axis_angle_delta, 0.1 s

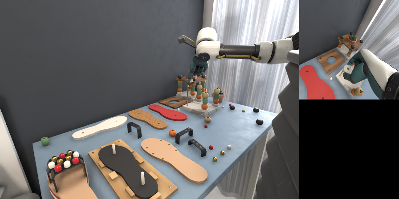R 408 -552 172, 31 1 -95, 4 -100 0, 16, tips 16 24 124, 15 65 125, 6 45 63, -10 43 57, -22 41 52. Base. Camera 219 235 346, 45 -83 -33, -88 -46 -4

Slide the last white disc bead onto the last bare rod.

position: -1.7 -0.4 -0.6; rotation: 0.09 -0.10 -0.99 0.8; gripper: 0.1; thumb: 0.1 0.6 -0.2; index: 0.1 -0.6 -0.1; middle: 0.0 0.1 -0.1; ring: 0.0 0.0 0.0; little: 0.0 0.0 0.0
base: 0.0 0.0 0.0
